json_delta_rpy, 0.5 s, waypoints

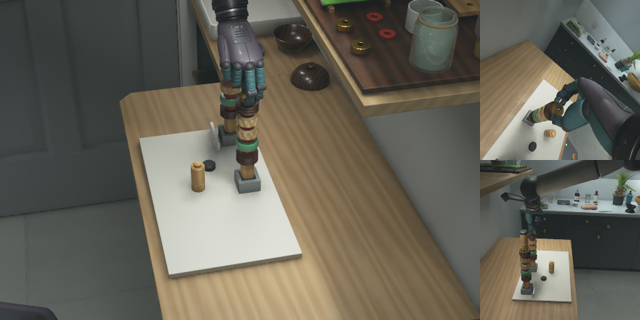R 646 146 241, 0 0 -100, 43 -90 0, 24, tips 15 26 124, 24 64 125, 6 66 125, -10 43 55, -22 41 50. Base. Camera 815 -1091 1061, -12 78 -62, 99 15 1

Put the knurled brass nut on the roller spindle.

{"arm": {"position": {"x": 0.0, "y": 0.1, "z": -0.9}, "rotation": {"roll": -0.2, "pitch": 0.1, "yaw": 11.5}, "grip": 0.30, "thumb": {"thumb_x": 0.2, "thumb_y": -3.2, "thumb_z": 0.1}, "index": {"index_x": 0.0, "index_y": 3.4, "index_z": 0.3}, "middle": {"middle_x": 0.2, "middle_y": 3.3, "middle_z": 0.0}, "ring": {"ring_x": -0.1, "ring_y": 0.2, "ring_z": -0.1}, "little": {"little_x": 0.3, "little_y": 0.0, "little_z": -0.1}}}
